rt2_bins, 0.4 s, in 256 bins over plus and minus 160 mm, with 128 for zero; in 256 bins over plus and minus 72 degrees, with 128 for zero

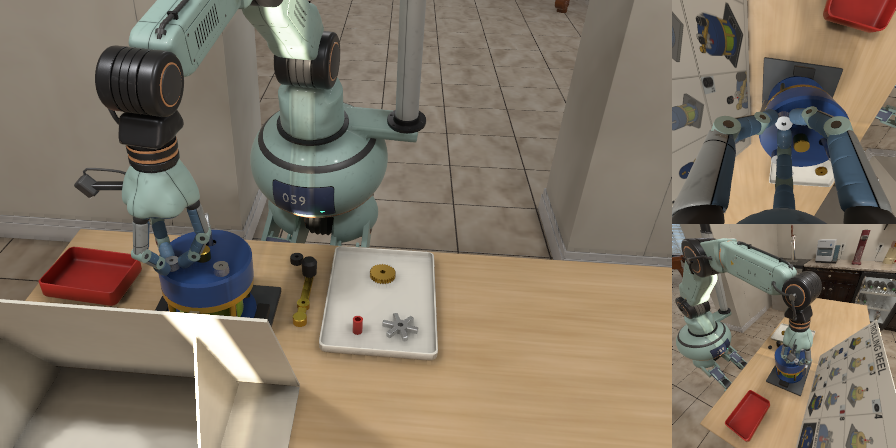R 598 -23 146, 0 -1 -100, -96 28 0, 15, tips 0 -16 146, 14 7 146, -12 8 146. Base. Camera 1197 334 661, -80 -18 -57, -22 98 0

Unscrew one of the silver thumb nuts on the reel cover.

0 128 128 132 128 127 65 216 128 120 131 137 136 132 119 133 131 128 128 128
